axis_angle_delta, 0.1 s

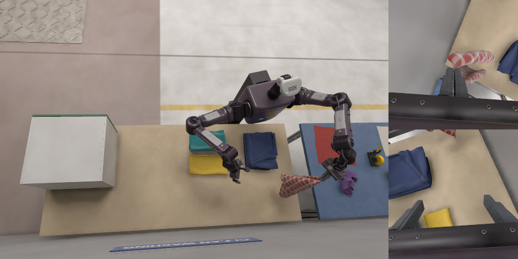R 441 -300 1209, 25 47 -85, 88 -48 0, 109. L 613 78 1422, 36 -23 -90, -93 -9 -35, 2. Base. Camera 544 -795 2686, -29 19 -94, 28 95 10

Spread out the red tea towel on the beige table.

right position: -0.1 0.0 0.0; rotation: 0.52 -0.81 0.26 0.1
left position: -0.1 0.0 0.0; rotation: 0.94 -0.29 0.19 0.1; gripper: 0.0
base: 0.0 0.0 0.0
